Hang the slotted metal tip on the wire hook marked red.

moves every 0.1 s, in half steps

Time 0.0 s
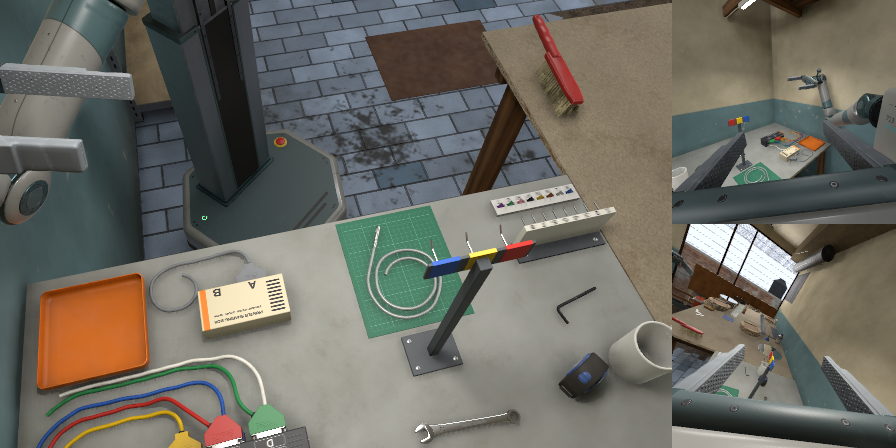C559 R453588326600507501504462407128e381660361 L553598466449507414414487550128e581672553

R499498504500500500497 L499498504
R505504507497498503500
R512514513495496506489
R530534527490492515500
R549558538486486522480
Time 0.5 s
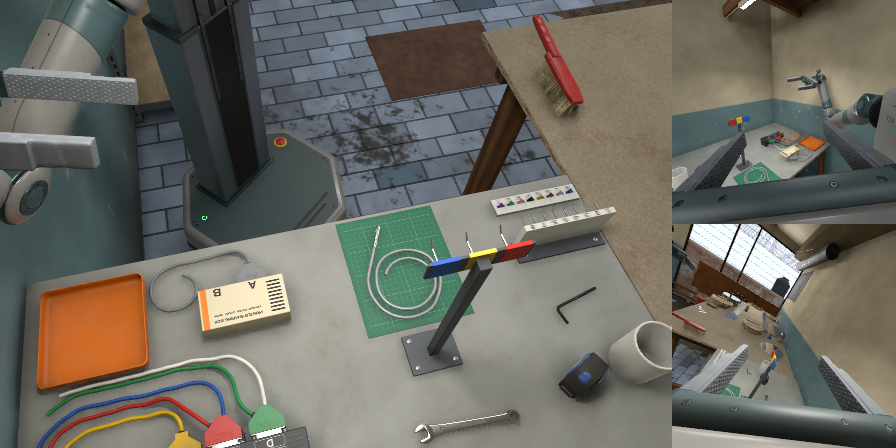C559 R454590328599510502506460408117e380660361 L553598466449507414414487550128e582672553

R564576549479480530500
R571590555475478534491
R574594558474476535500
R576598559474476538490
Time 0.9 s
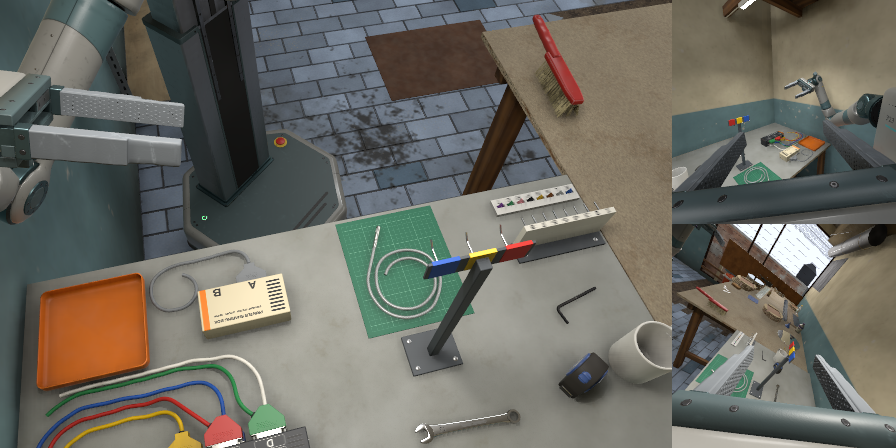C559 R464601334596525510521453414099e380660361 L553598466449507414414487550128e582672553

R576598559474476538500
R574598558474476538491
R574598558474476538500
R573600557474476538491
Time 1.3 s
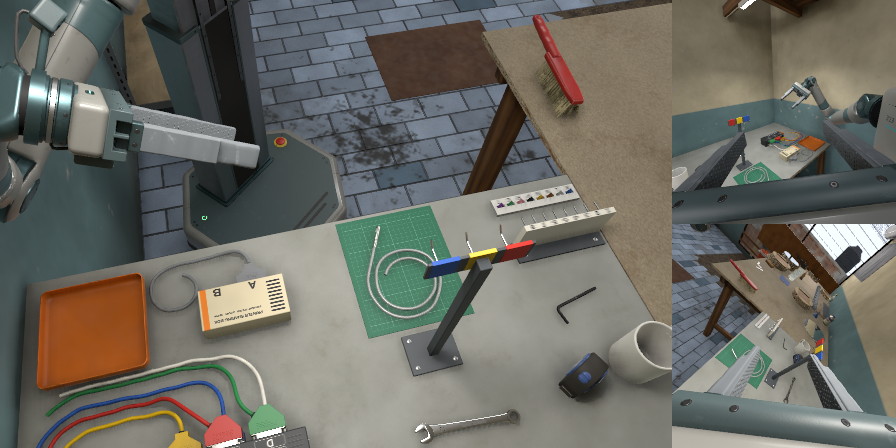C559 R478619344585549518545448428080e379655359 L553598466449507414414487550128e582672553

R572598554471478538500
R571598553471480538493
R564592546472484537500
R555580538476486533500
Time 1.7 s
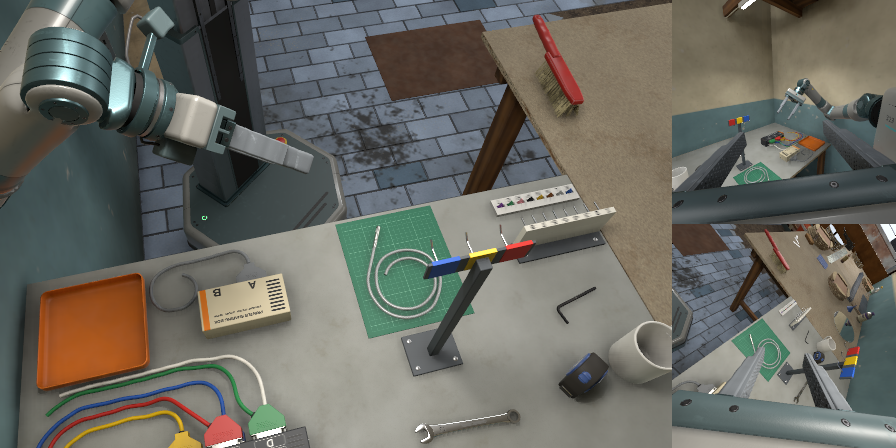C559 R490636353570569518564450442064e379643354 L554598466449507414414487550128e582672553

R543570530478490528500
R537566525480492525494e546462466
R540566525479494527500e580504464
R547568526479494527494e611536465 L500500503
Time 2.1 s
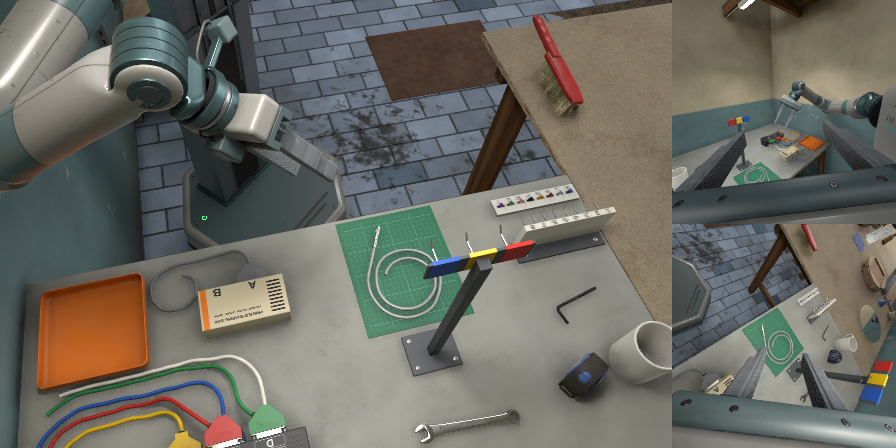C559 R496647357557581512575455452058e384634348 L553598466449507414414487550128e582672553

R553574528475494531500e637550467
R557582529469494534494
R560586532467496537500e659538475
R561588533465496539495e655510477
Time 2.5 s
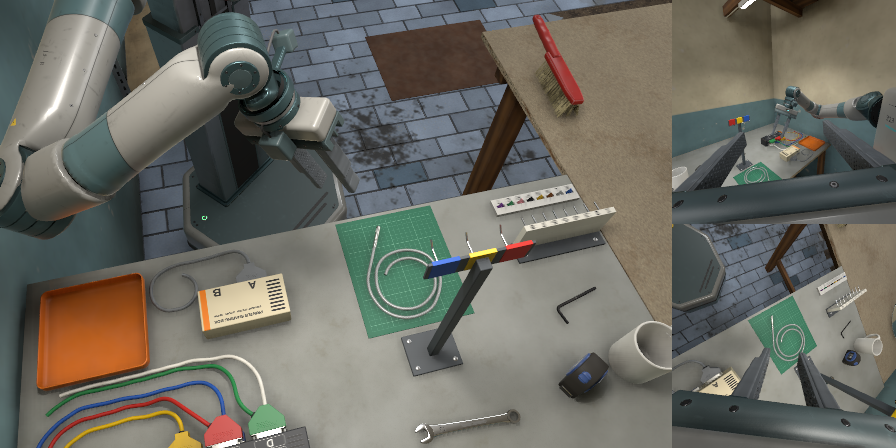C559 R505661361541591501584463460046e407642343 L554598466449507414414487550128e582672553

R561588533465496539500e653486481
R560590532465496539495e649474486
R558594531467494540500e651470493
R554600530467494540494e652466501
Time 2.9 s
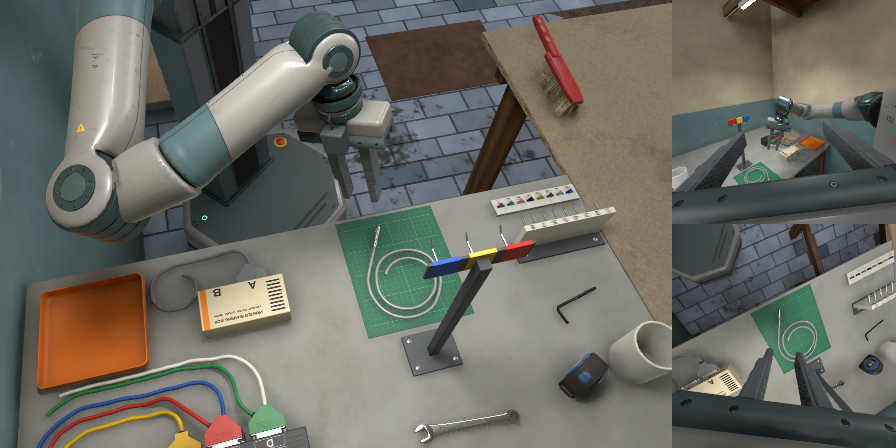C559 R516676366520597485592476468036e431639341 L554598466449507414414487550128e581672553

R551608524467494540500e649466510
R544618520468494539500e644466519
R529624510472494534500e623466521
R514628499476492530500e592490523
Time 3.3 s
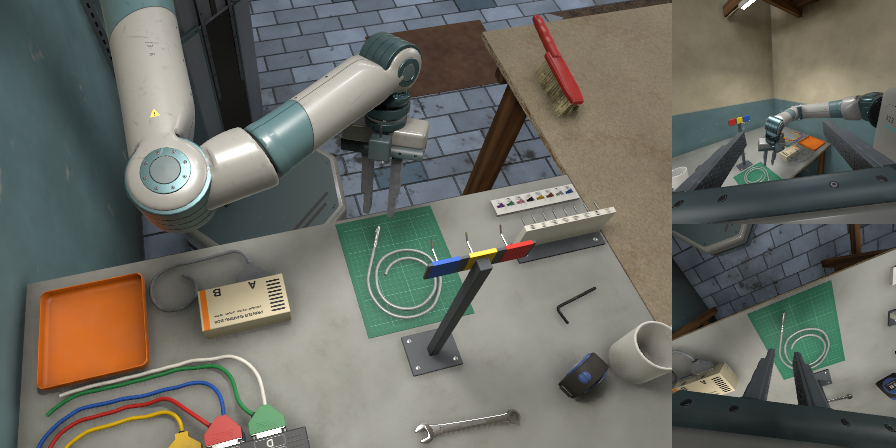C559 R523692370502595470596490474030e454634343 L554598466449507414414487550128e582672553

R500612492483494522500e559510521
R494588492490494515500
R494554495
R497528497
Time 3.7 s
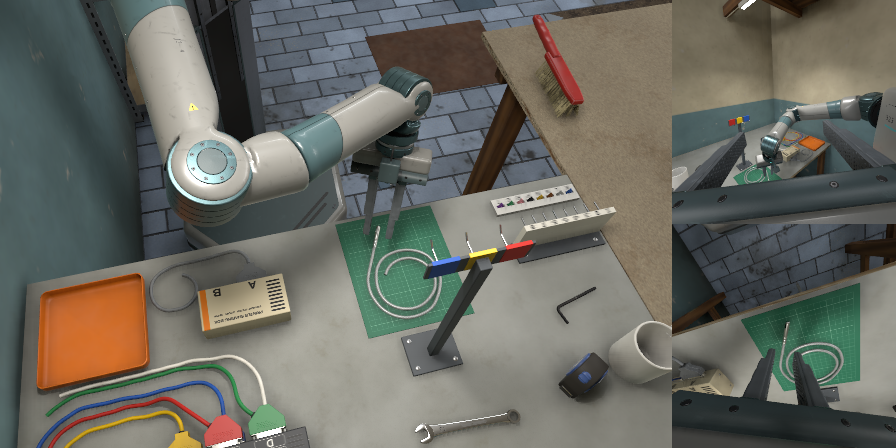C559 R524710368491591460597500478030e461636346 L554598466449507414414487550128e582672553

R497510500
hold
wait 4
R496496502
hold
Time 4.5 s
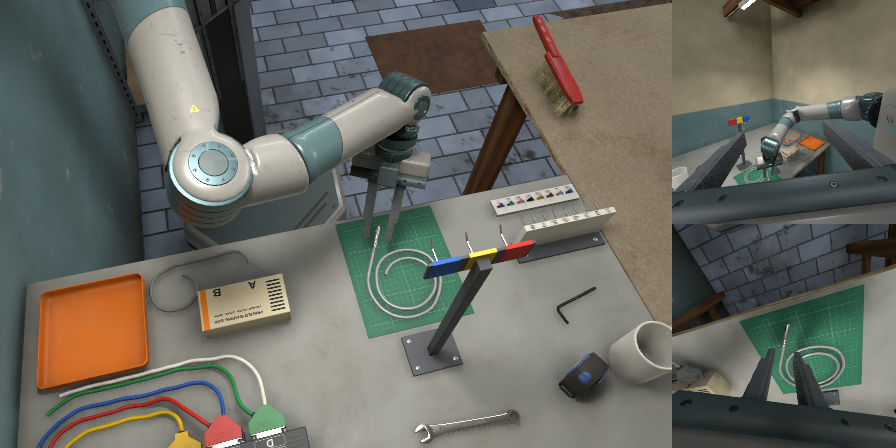C559 R524712368491591460598500478030e461637346 L554598466449507414414487550128e582672553

hold
hold
R499506501500500500495
R499516501500500500490
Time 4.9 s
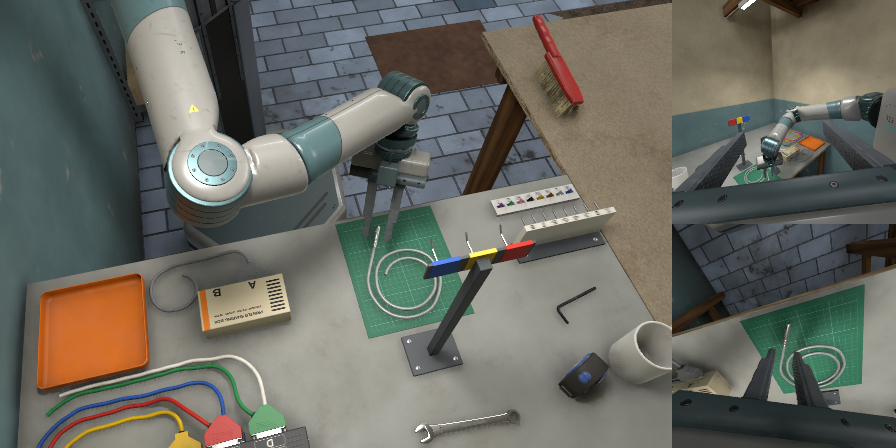C559 R524711368491591460598500478025e461637346 L554598466449507414414487550128e582672553

R497528500
R497536500
R497536500
R499532501
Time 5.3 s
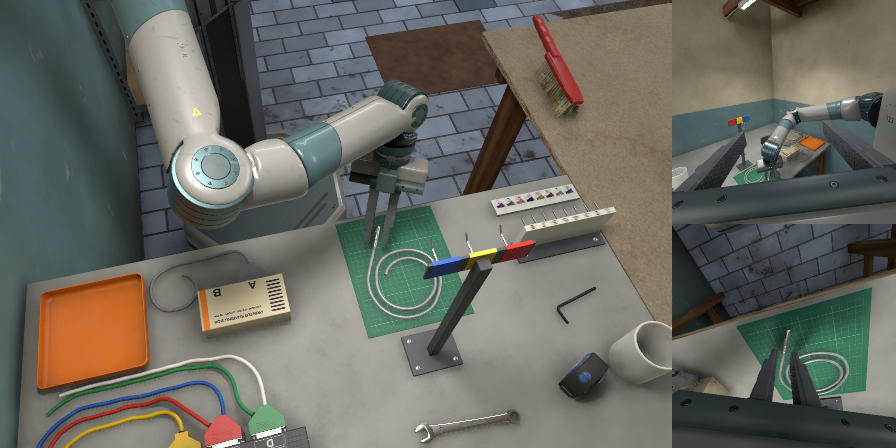C559 R524717368491591460598500478020e461639347 L554598466449507414414487550128e582672553

R497522500
R497514500
R497508500
hold
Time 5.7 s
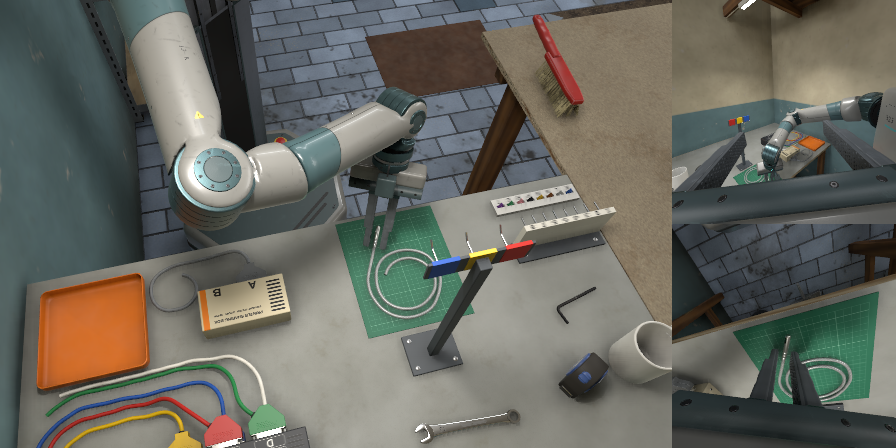C559 R523720368491591460598500478020e461641347 L554598466449507414414487550128e582672553

hold
R499498501500500500480
hold
hold
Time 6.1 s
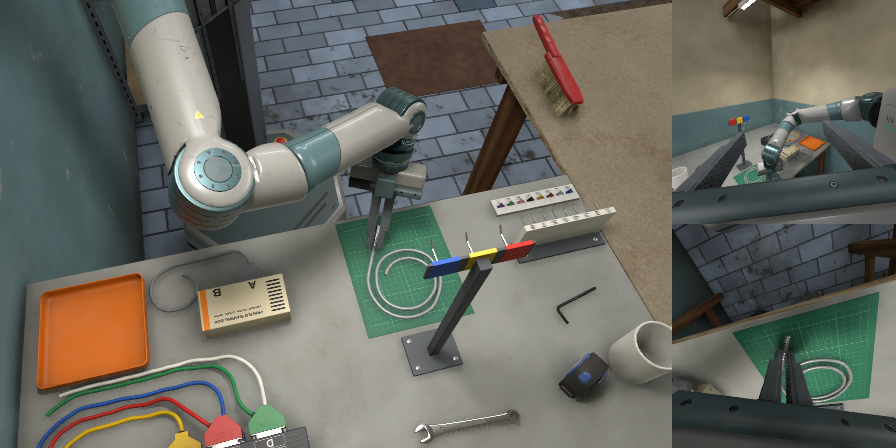C559 R523720368491591460598500478007e461641347 L554598466449507414414487550128e582672553

hold
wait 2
R501490499501506496500
R504480498505512491500
R508460497513520482500
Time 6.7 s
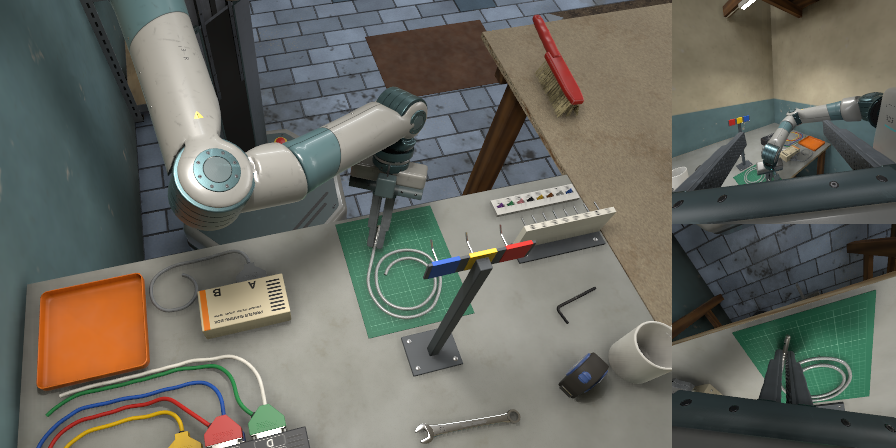C559 R524719368492592461597499476007e461641347 L554598466449507414414487550128e582672553

R514440496518530473500
R519424493522536466500
R521418492525542463500
R524416492526544462500
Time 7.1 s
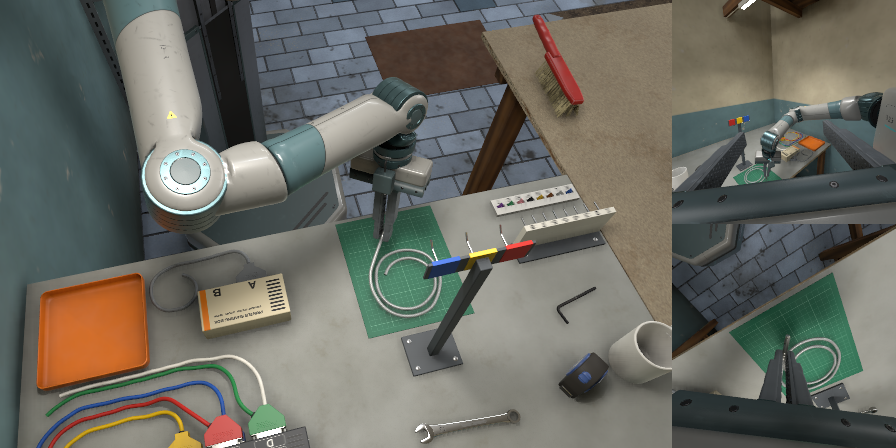C559 R527709367501596472590487458007e453637343 L554598466449507414414487550128e582672553

R524418492527544460500
R526420491527542460500
R526422489527542460500
R528424487527542460500
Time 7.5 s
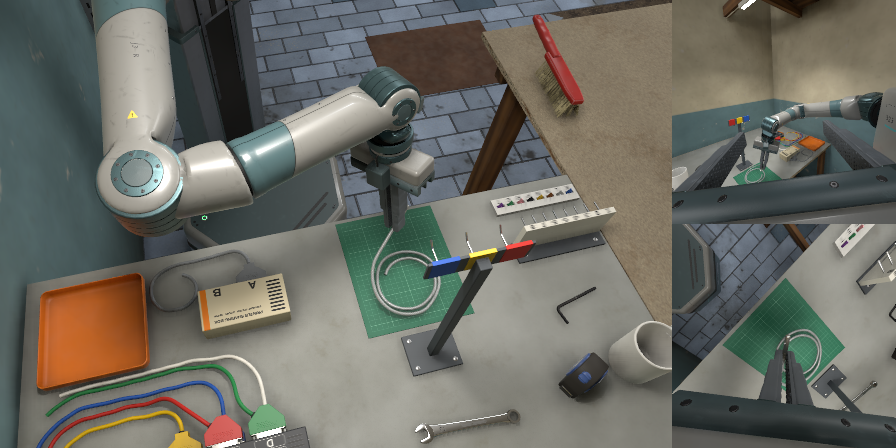C559 R531696366517598485573478435007e442634340 L554598466449507414414487550128e582672553

R528426487529544462500
R529426486527544460500
R529428486529542459500
R530428484529542459500
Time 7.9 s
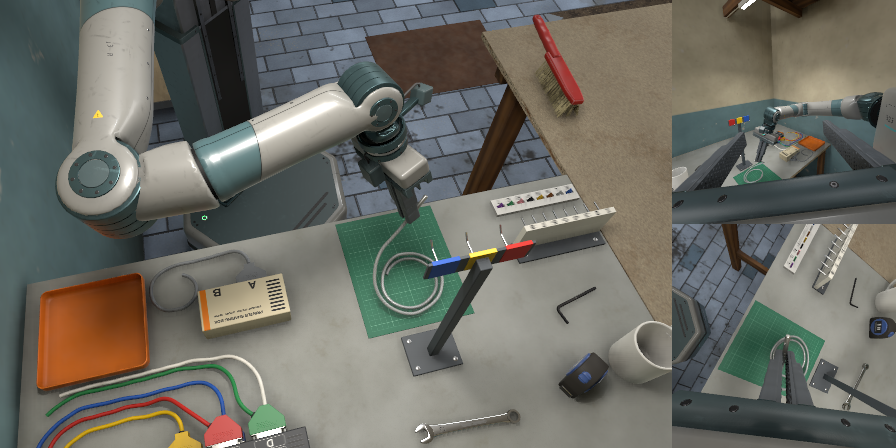C559 R536685364535594494550476416007e433632339 L554598466449507414414487550128e582672553

R529428483529542459500
R529428483527542460500
R529430480529542462500
R529430480529542462500e456500501
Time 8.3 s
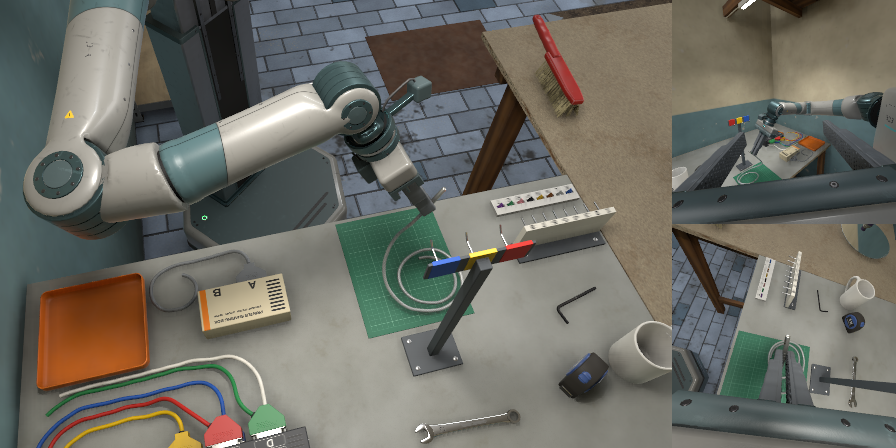C559 R541674361554584498524483404007e424632339 L553598466449507414414487550128e582672553

R527430476530544460500e458502502
R527430473530544460500e462504504
R527432470530544460500
R526432467530542460500
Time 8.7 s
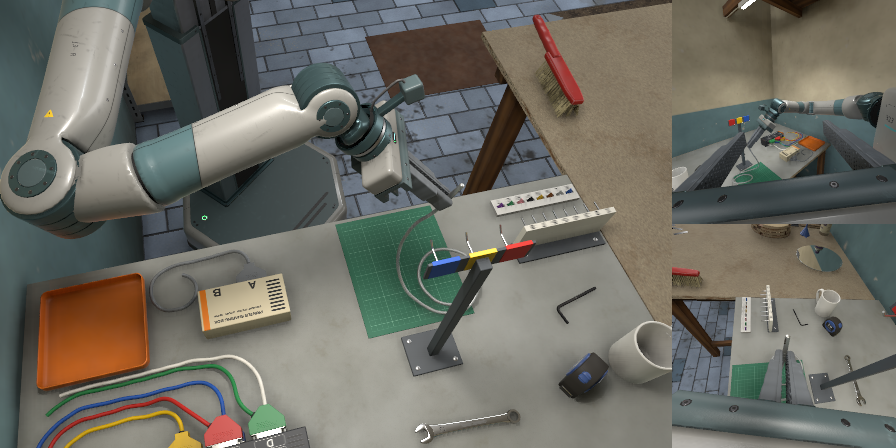C559 R546663356570572496497498400007e418633339 L553598466449507414414487550128e582672553

R525434463530542463500
R522438458532542464500
R523440453532542464500
R520442451532542464500
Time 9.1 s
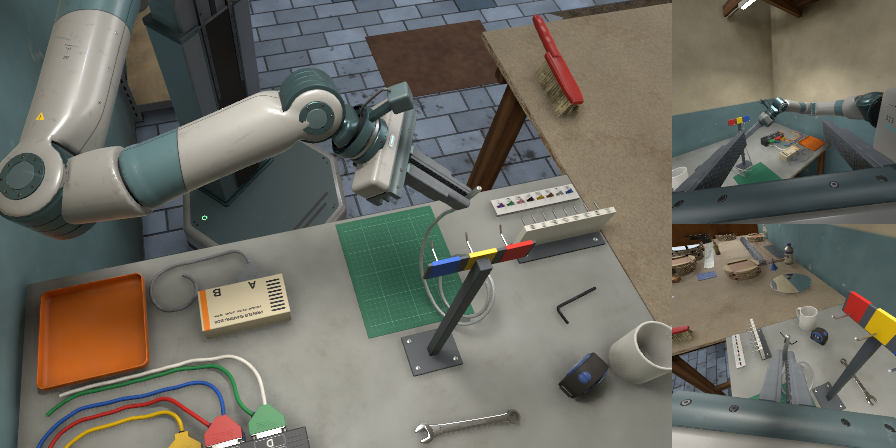C559 R550653349581558490476518405007e414635340 L554598466449507414414487550128e582672553

R519446452532538467500
R513458461527530473500
R510468471517522481500
R506482484511514488500
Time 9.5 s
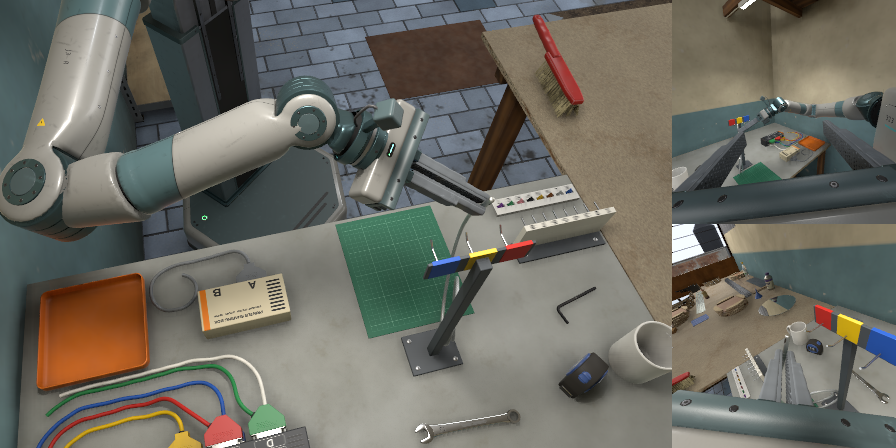C559 R552647343586548484464536414007e413639341 L554598466449507414414487550128e582672553

hold
R500494497
hold
hold
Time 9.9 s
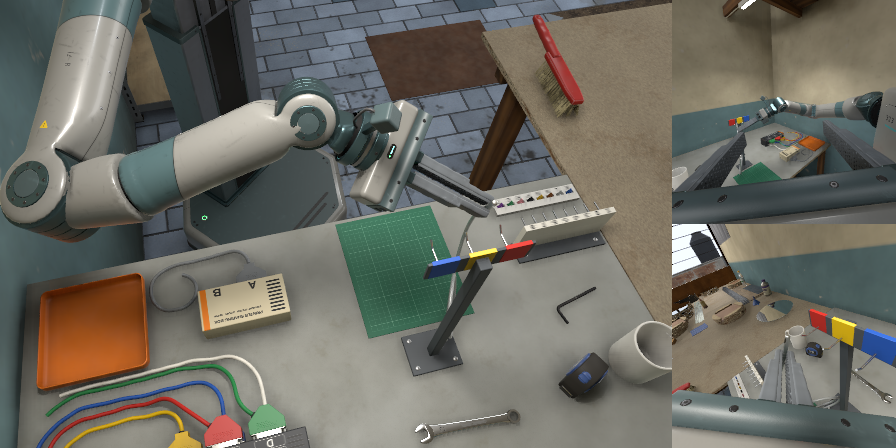C559 R553645341587545481461540417007e414640342 L554598466449507414414487550128e582672553

hold
hold
hold
R499498504
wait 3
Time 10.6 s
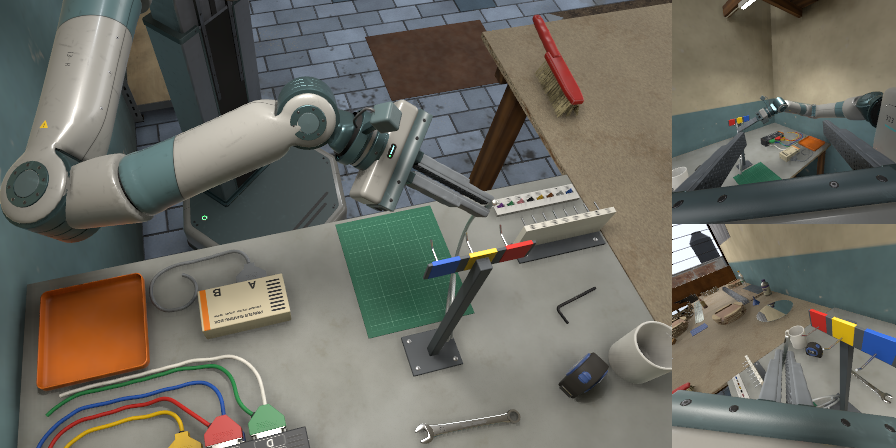C559 R553645341587545481461540417007e414640342 L554598466449507414414487550128e582672553

R500498497
R502498491
R505498483
R506500478e505492497
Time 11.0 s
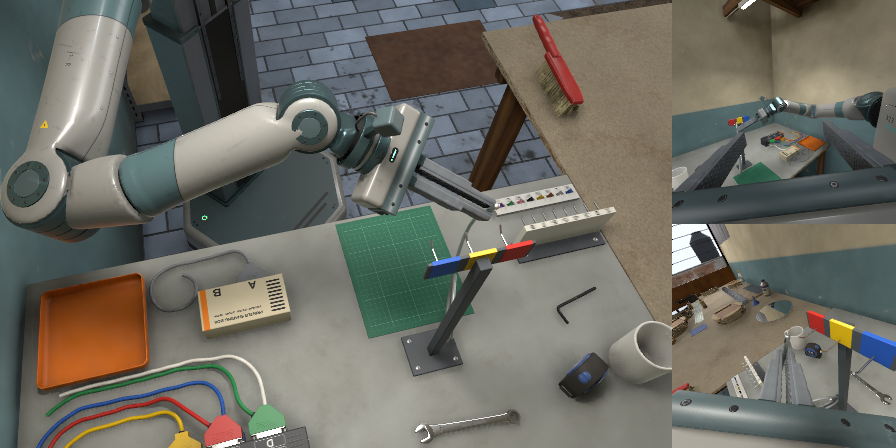C559 R553645340587545481462540417007e414640342 L554598466449507414414487550128e582672553

R503502481
R502502486
hold
hold
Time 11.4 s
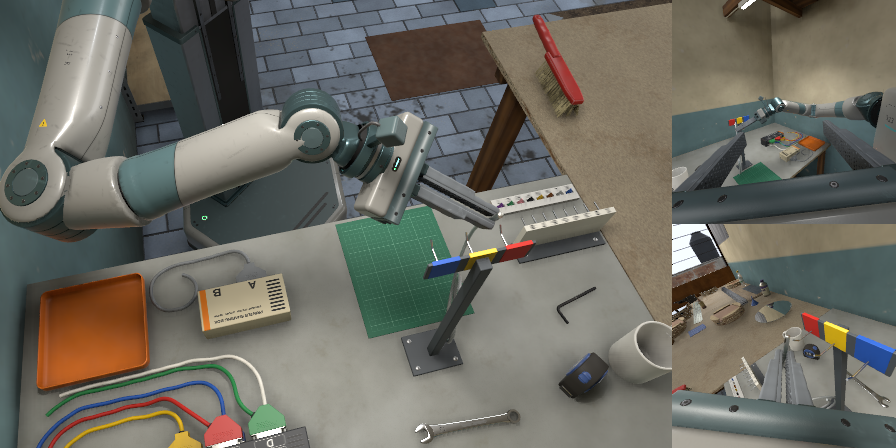C559 R554646337587545481462540417007e414639341 L553598466449507414414487550128e582672553

R499498501
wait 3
R499500501
R500502497
R501504493499498501500
R501504490
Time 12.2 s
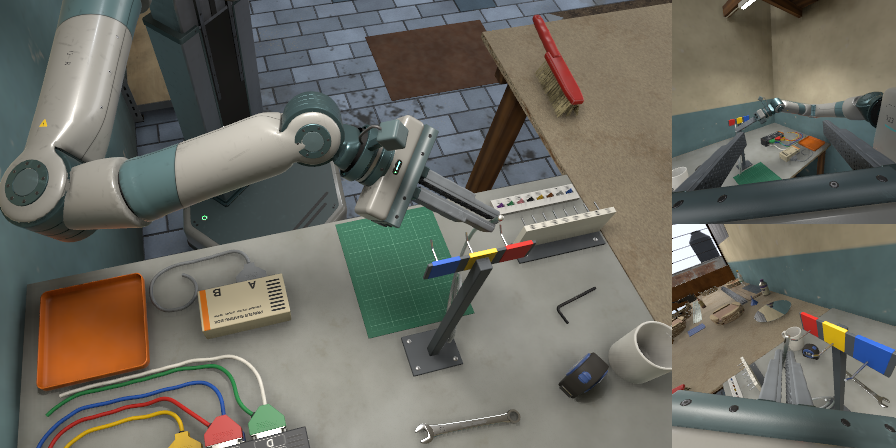C559 R555647336587545482462540417007e414639341 L554598466449507414414487550128e582672553

R501504490
R501504490499500499500
R501506490
R501506490496500499500
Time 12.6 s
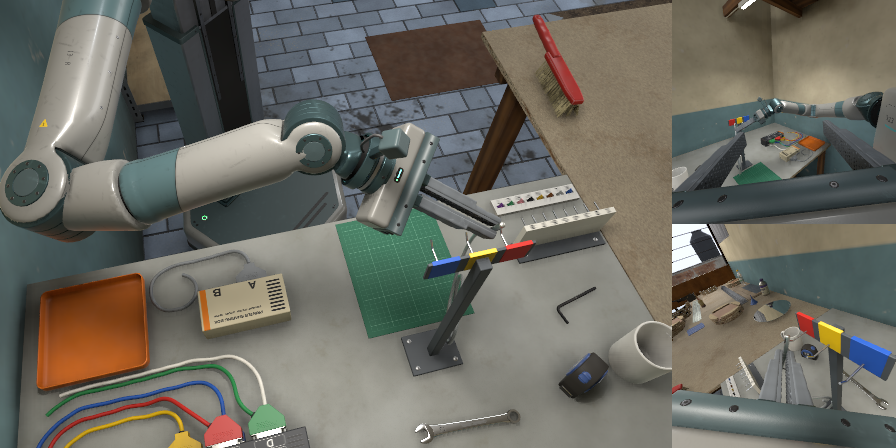C559 R555648334587545482462539416007e414639341 L554598466449507414414487550128e582672553

R501506490496500499500
R501506490493500499500
R501506490493500499500
R501504490493500499500
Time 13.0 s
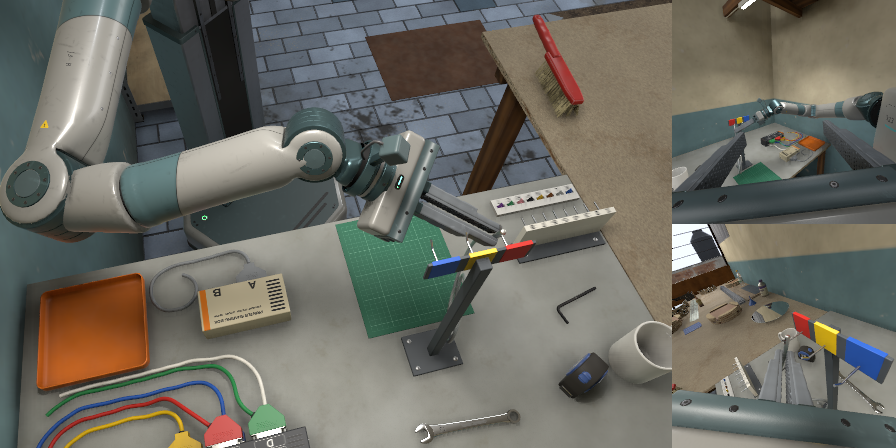C559 R555649332588544480462537415007e414640342 L554598466449507414414487550128e582672553

R502504489491500498500
R502504489491500498500
R501502490
R500500494496500499500
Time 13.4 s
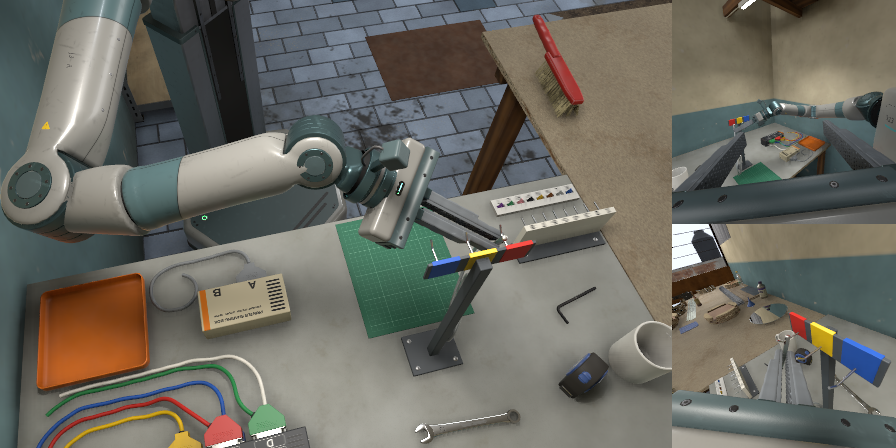C559 R556650330588542479463534414007e414641342 L554598466449507414414487550128e582672553

hold
hold
hold
hold
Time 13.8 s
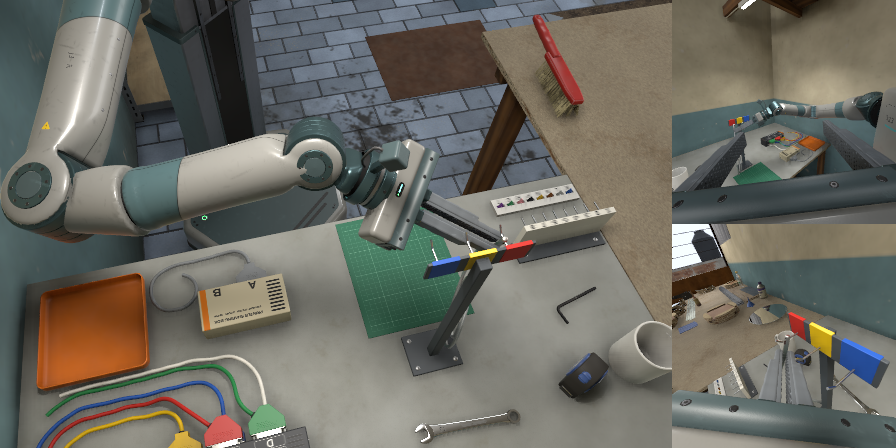C559 R556650330588542478463533413007e413641342 L554598466449507414414487550128e582672553

hold
hold
hold
R499496501499500499510
hold
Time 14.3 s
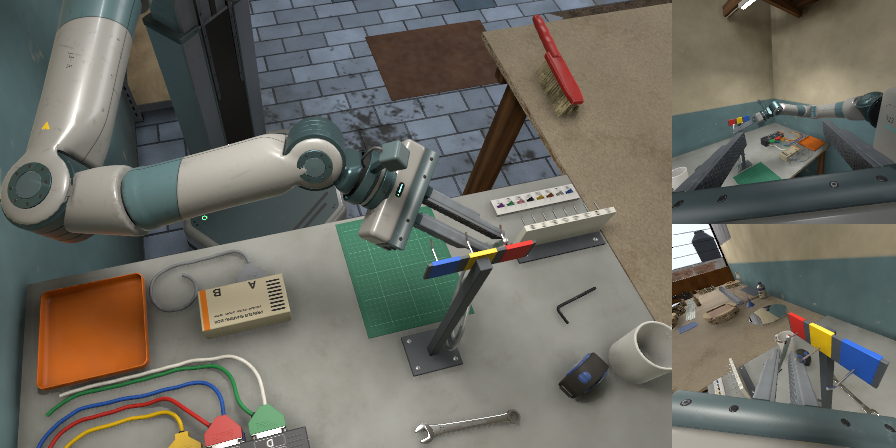C559 R556650330588542478463533413017e413641342 L554598466449507414414487550128e582672553

hold
hold
R500498503500500500507
hold
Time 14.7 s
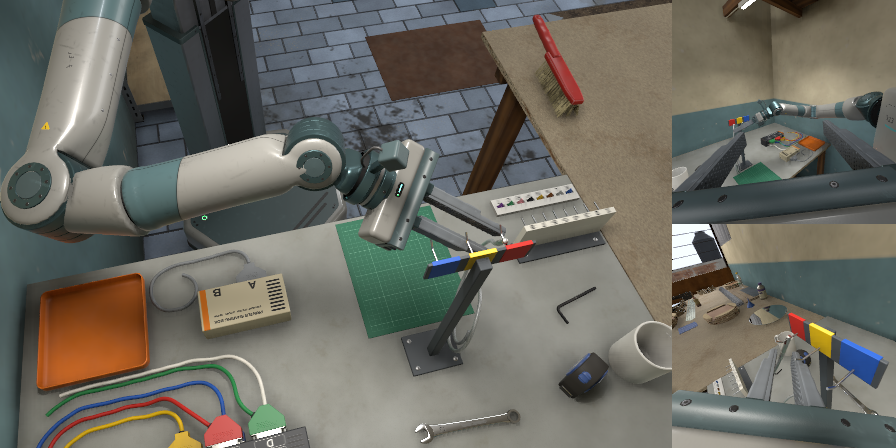C559 R556650330588542478463533413024e413641342 L553598466449507414414487550128e582672553

R497498503
R489498506
R477498511500500500504
R459498522
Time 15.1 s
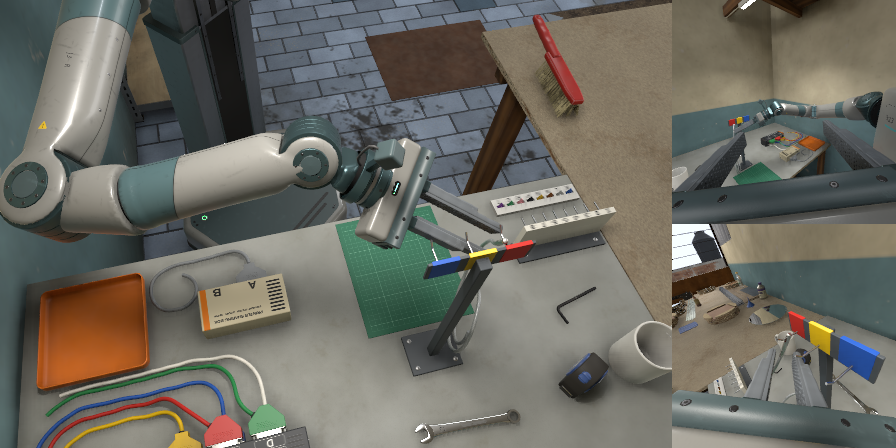C559 R554650331588542478463533413028e412641342 L554598466449507414414487550128e582672553

R444498539500500500509
R433500560
R430498572500500500503e441486509
R443498567e451486507
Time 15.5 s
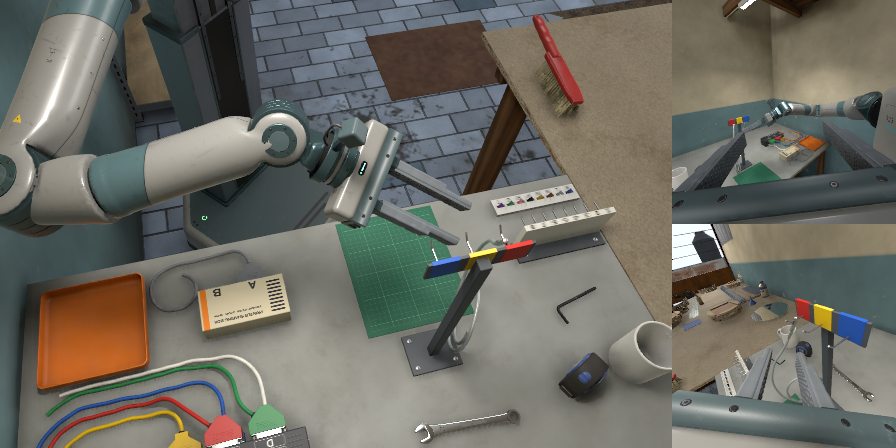C559 R545650338588542478463533413040e403639343 L553598466449507414414487550128e582672553

R459498552
R476500533
hold
hold
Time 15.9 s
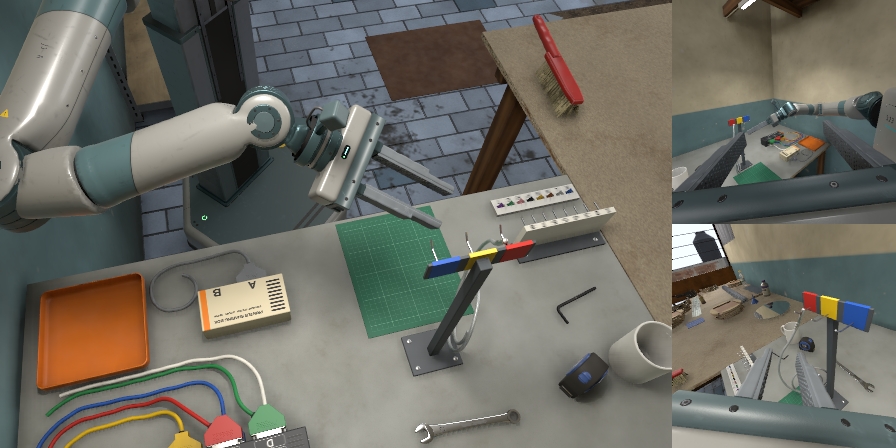C559 R540650344588542478463533413040e398638344 L554598466449507414414487550128e582672553

hold
hold
hold
hold
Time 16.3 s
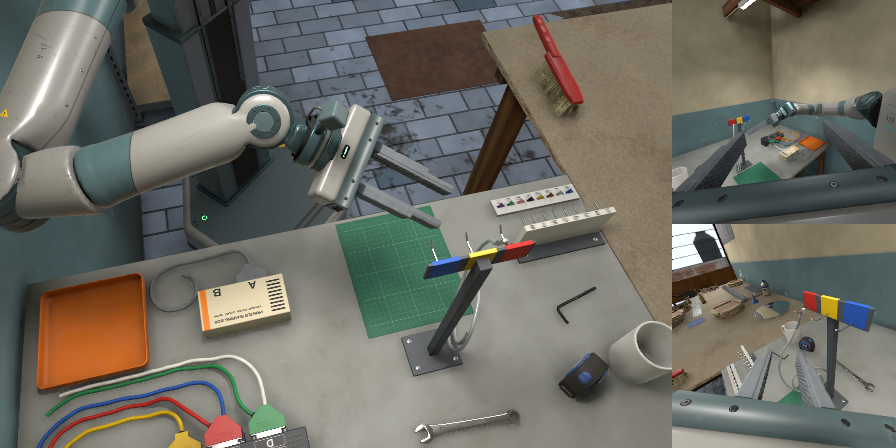C559 R540650344588542478463533413040e398638344 L553598466449507414414487550128e582672553

hold
hold
hold
hold
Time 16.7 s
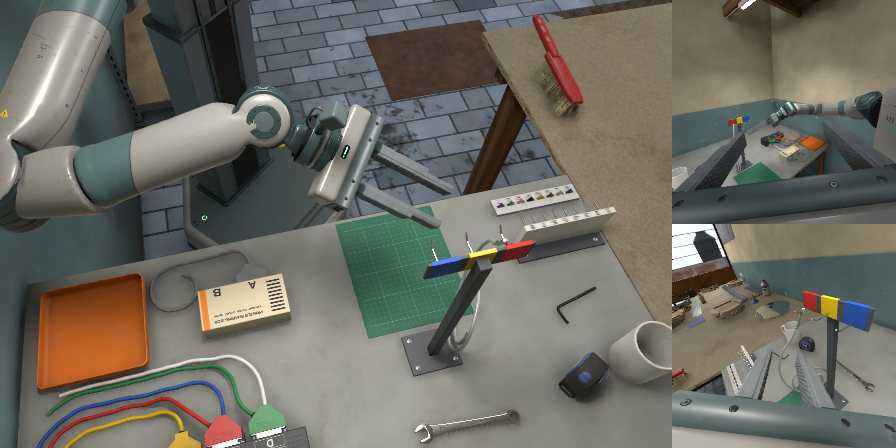C559 R540650344588542478463533413040e398638344 L553598466449507414414487550128e582672553

done
